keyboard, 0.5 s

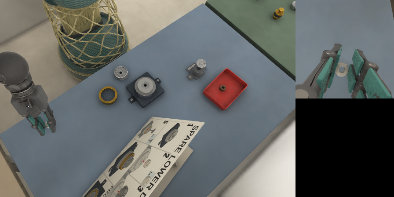R -310 706 193, 13 90 -41, -95 0 -30, 22. Camera 776, 3 92 39, 100 -4 0

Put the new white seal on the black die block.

> d94 r35 w45 q8 x13
